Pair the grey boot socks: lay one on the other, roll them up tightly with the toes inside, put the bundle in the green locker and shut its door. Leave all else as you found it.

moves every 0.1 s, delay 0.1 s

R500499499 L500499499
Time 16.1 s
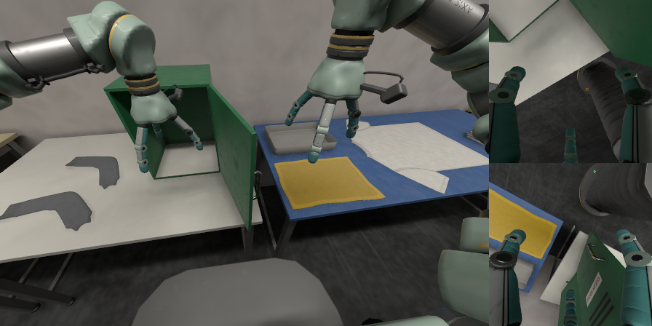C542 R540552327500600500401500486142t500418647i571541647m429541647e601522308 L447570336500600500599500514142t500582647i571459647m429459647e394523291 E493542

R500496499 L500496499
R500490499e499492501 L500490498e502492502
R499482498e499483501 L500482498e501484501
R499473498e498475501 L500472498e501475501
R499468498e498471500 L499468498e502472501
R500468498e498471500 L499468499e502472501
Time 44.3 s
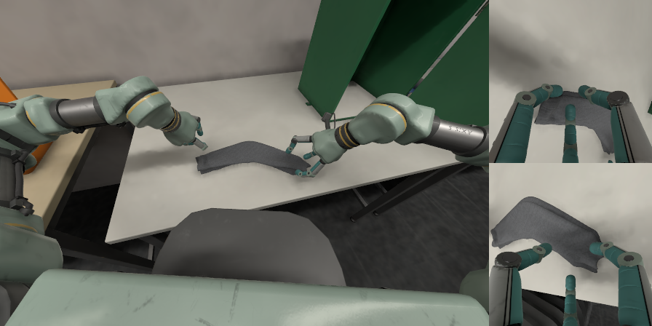C552 R542603331455585527573552456067t500459646i537521647m464521647e631556282 L460596347517586548524449583030t500523646i520489647m480488646e382553300 E503552

R501496497505500508500 L492486528506520495500
R502496497505500508500 L491487523506521495500
R501497497505499508500 L490488515506521495500
R501497497505499507500 L489489508505521496500
R501497497505500507500 L488491499505520496500
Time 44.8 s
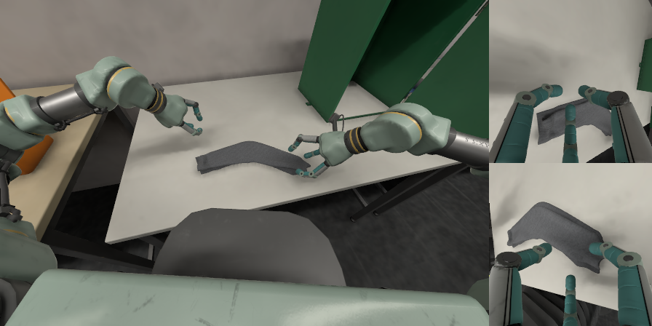C552 R543601330446578532567563460067t500459646i536521647m464521647e635559275 L457591359538581546544441568030t500523646i520489647m480488646e376556294 E503552

R501497497505500508500 L487492493505520496500
R501497497504500508500 L486493485505520495500
R501497497504500508500 L485494478505521495500
R501497497504500506500 L484495471505521495500
R501498497504500505500 L484496467505521496500
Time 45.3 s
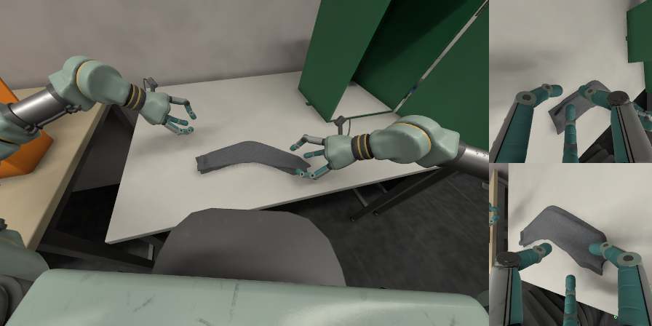C552 R543600329437568537559573465067t500459646i536521647m464521647e638562268 L451588355555575537558434547030t500523646i520489647m480488646e370558285 E503552

L484496464505520496500
L484496464505520496500
L486496469504518496500
L489497476503514497500
L494498485502509498500
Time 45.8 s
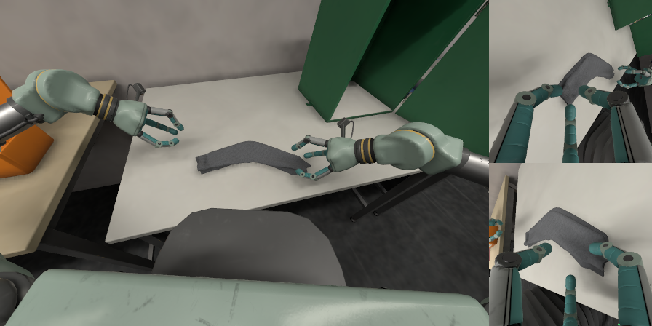C552 R543600329434564539555577468067t500459646i536521647m464521647e639562265 L445586340569568524564427524030t500523646i520489647m480488646e362558271 E503552

hold
hold
hold
hold
R506502502500497500500
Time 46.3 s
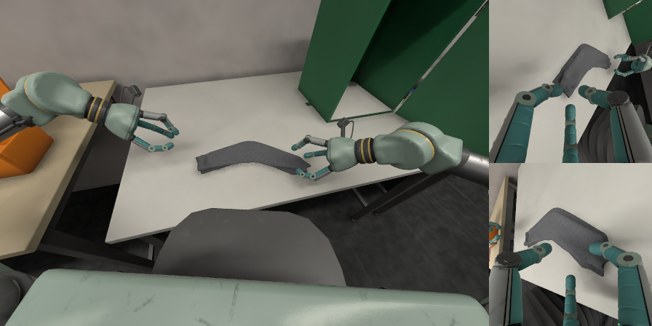C552 R543600329434564539556577467067t500459646i536521647m464521647e639562265 L444586337572567519564426517030t500523646i520489647m480488646e361558269 E503552

R511506505500494500500
R514515506500493500500
R512521505500493501500
R508522503
R504517501500498500500
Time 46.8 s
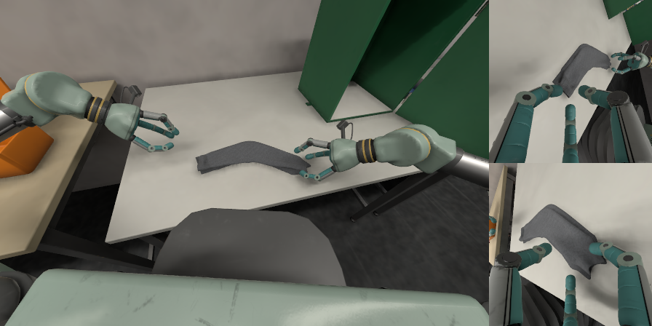C552 R547605331431564534558577472067t500459646i536521647m464521647e640563264 L444586337572567519565426517030t500523646i520489647m480488646e361558269 E503552

R501510499
hold
hold
hold
Rt500504500i496499500m503498500
R500500499t500505500i495498500m504498500
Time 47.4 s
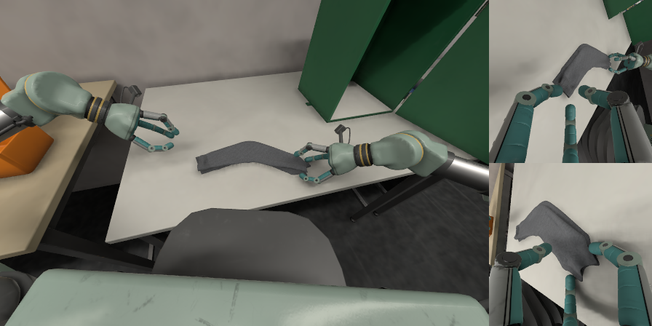C552 R548609332431564533558577473066t500459647i536520647m465520646e640565263 L444586337572567519565426517030t500523646i520489647m480488646e361558269 E503552

Rt500505500i495498500m504498500
R500500499t500505500i495498500m504498500
R501500499t500505500i495498500m504498500
R501500499t500505500i495498500m504498500
R501500499t500505500i495498500m504498500
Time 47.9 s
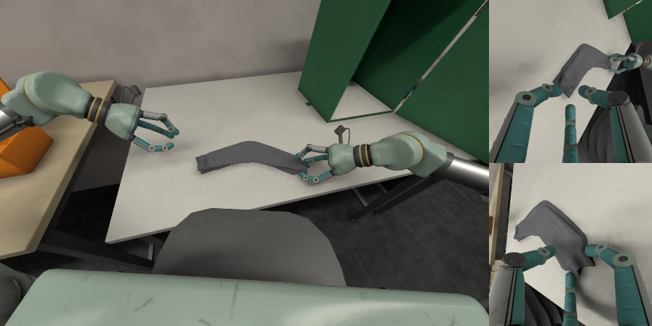C552 R548610331431564533558576472051t500467647i529517647m470517646e639565263 L444586337572567519565426517030t500523646i520489647m480488646e361558269 E503552

R500500499t500505500i495497500m504498500
R500501499t500505500i495497500m504498500
Rt500505500i495497500m504498500
R501500499t500505500i495497500m504498500
R501500499t500505500i495497500m504498500
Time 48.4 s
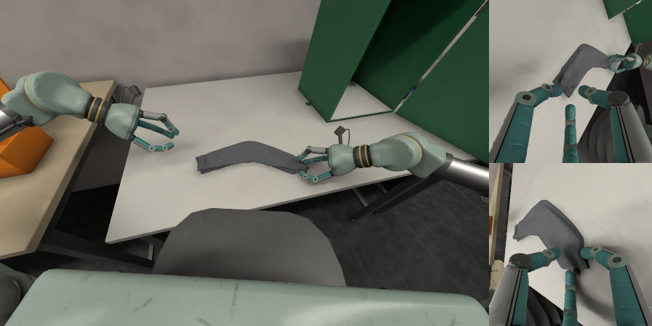C552 R548610331431564533558577472037t500475646i522513647m476514646e640566263 L444586337572567519565426517030t500523646i520489647m480488646e361558269 E503552

R501500499t500505500i495497500m504498500
Rt500505500i495497500m504498500
R500500499t500505500i495497499m504498500
R501501499t500505500i495497499m504498500
Rt500505500i495497500m504498500
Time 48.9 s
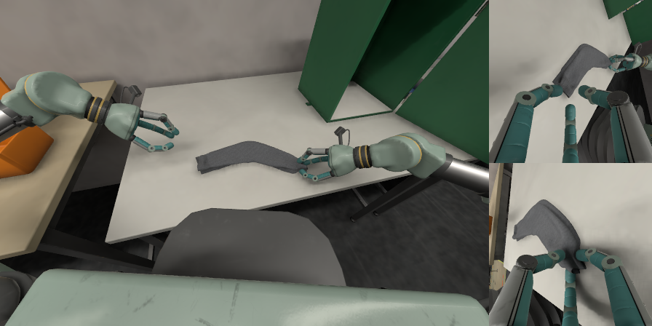C552 R549611331431564533558577472022t500482647i515509647m481511646e640566263 L444586337572567519565426517030t500523646i520489647m480488646e361558269 E503552

Rt500505500m504498500
R500500499t500505500i496498500m504498500
R500501499t500505500i495497500m504498500
Rt500505500i495497500m504498500
R501501498t500505500i495497500m505498500
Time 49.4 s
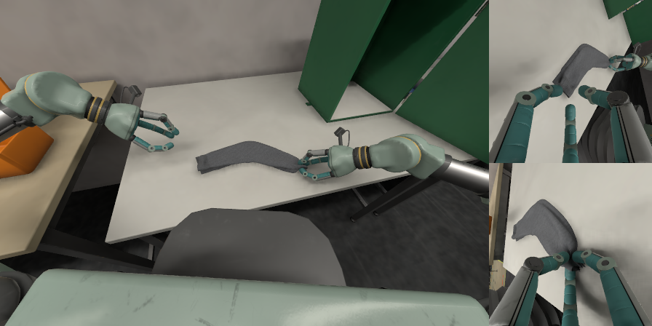C552 R549611331431564533558577472010t500489647i510506647m485507647e640566263 L444586337572567519565426517030t500523646i520489647m480488646e361558269 E503552

Rt500506500i494497499m505498500e500498501
Rt500507499i493496498m506498499
R499496500498500497500t500503498i492496498m507498499
R497491501496500492500t500507497i492496496m507498497 L500499499
R494484502494500487500t500511495i488493493m512495494
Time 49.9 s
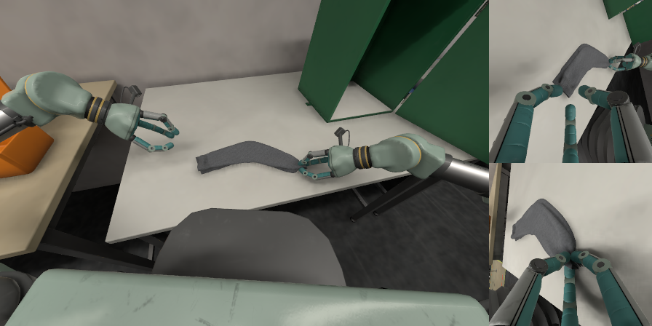C552 R549611331432566532559575472006t500491648i508504649m487506648e640565263 L444586337572567519565426517030t500523646i520489647m480488646e361558269 E503552

R491478503492500482500t500514493i484491490m516493491
R490475504490500480500
R489476504490500479500
R488479505490500478500t500512494
R487482506490500478500
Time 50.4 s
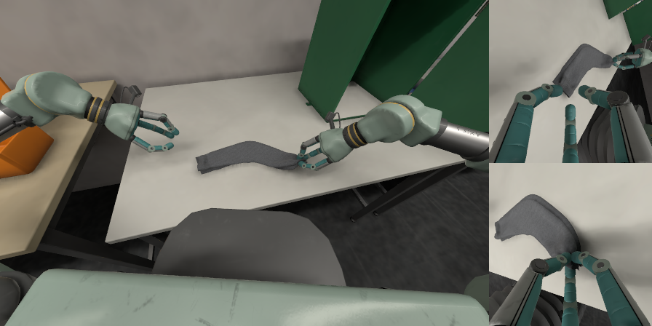C552 R546603333452585522577553464004t500493648i508505649m488507648e633558278 L444586337572567519565426517030t500523646i520489647m480488646e361558268 E503552

R485485506490500478500
R485487507489500478500e456463547
R484490507489500479500e451463544
R483492507490500479500e446465541
R482495507490500479500
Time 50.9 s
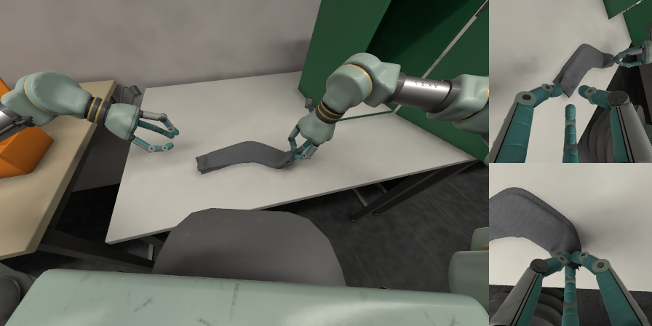C552 R540598335483598508589519458004t500494648i507505649m488507648e616543299 L444586337572567519565426517030t500523646i520489647m480488646e361558268 E503552

R482496506490500478500
R482499507490500479500
R482501506490500479500
R482503507490500479500
R482505507490500479500
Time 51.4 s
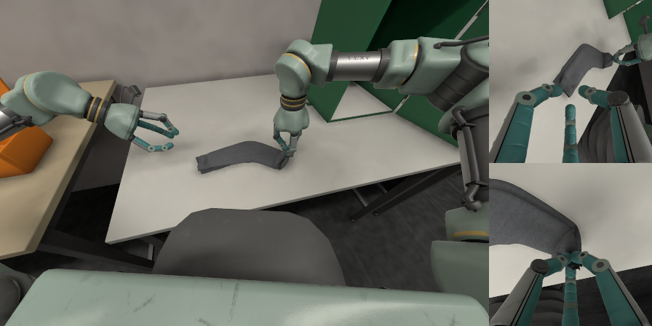C552 R533598338515599493589483458003t500495647i507503648m488508648e591531312 L444586336572567519564426517030t500523646i520489647m480488646e362558268 E503552

R482507507490500479500
R482510506490500479500
R483514506490500479500
R485518506491500479500
R488518505492500483500
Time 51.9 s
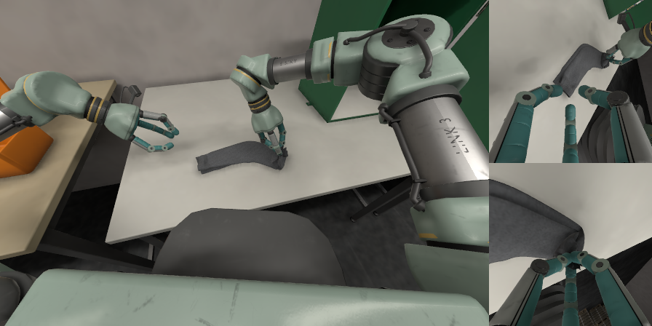C552 R526603341545586478578450463002t500495647i507503648m488508648e560528319 L444586336572567519564426517030t500523646i520489647m480488646e362558268 E503552

R491514503494500487500
R495508501497500492500
hold
hold
hold
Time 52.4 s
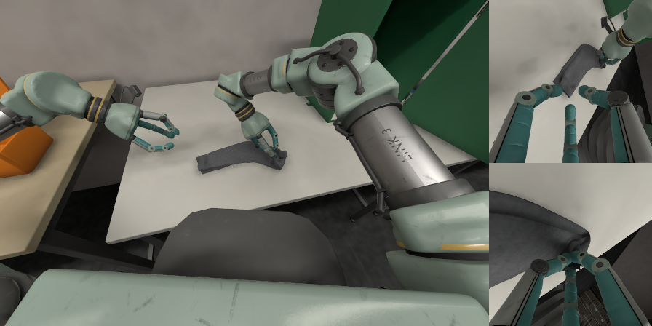C552 R523607342558576472569435467002t500495647i507503648m488508648e541534319 L444586336572567519564426517030t500523646i520489647m480488646e362558268 E503552

hold
hold
hold
R502500498
hold
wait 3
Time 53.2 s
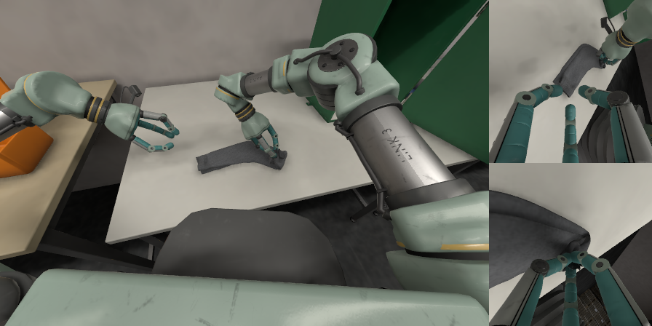C552 R523607342558576473569436467002t500495647i507503648m488508648e541534319 L444586336572567519564426517030t500523646i520489647m480488646e362558268 E503552

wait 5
R500494500i485493491 Lt500497500i497502500m502501500
R499488500500500501500t500503497i491496494m509494494 Lt500496500i496502500m503502500
R498480500502500504500t500489499i505504497m498500497 Lt500496500m503502500
R499474500504500508500t500483499i515510498m489505498 Lt500499500i498501499m501500500
R502475498506500513500t500478500i517512499m488507499 Lt500496498i494503497m505503498
R506478497508500517500i515510500m489507500 Lt500499500i499500500m502501500
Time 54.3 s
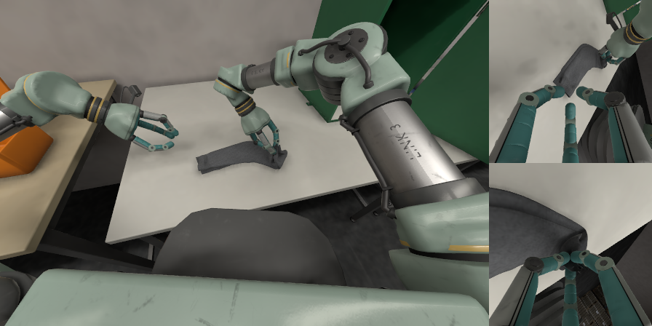C552 R522602343555579474572439466012t500486646i511505646m486508646e543530318 L444586336572567519564425517023t500519646i516491647m482490646e362558268 E503552

R509484495509500519500t500492501i507505501m495503501 Lt500498499i497502499m502502499
R510486495510500521500i502501501 Lt500496499i495503498m505503498
R511489494510500521500e563505494 Lt500501501i502499501m499500501
R512491493510500521500t500501500
R514494493510500521500
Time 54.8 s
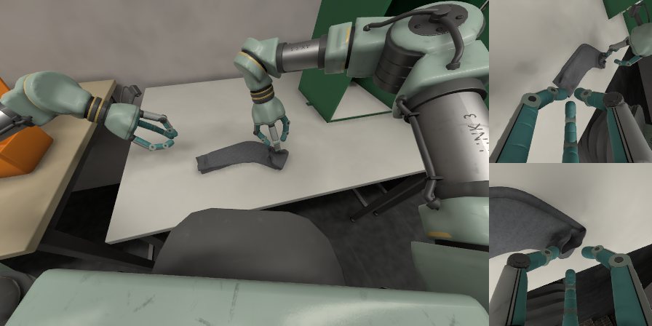C552 R524595342531594486585466460041t500471647i525514647m475514647e567525317 L444586336572567519564426517013t500515645i512493645m487492645e362558268 E503552

R514495493510500521500 L502498499m499499501
R515496493510500521500 L510499500500503499500e505499511
R515496493510500521500 L521500502500506499500
R515497493510500521500 L536501505500510498500
R515498493510500521500 L548502508500514497500
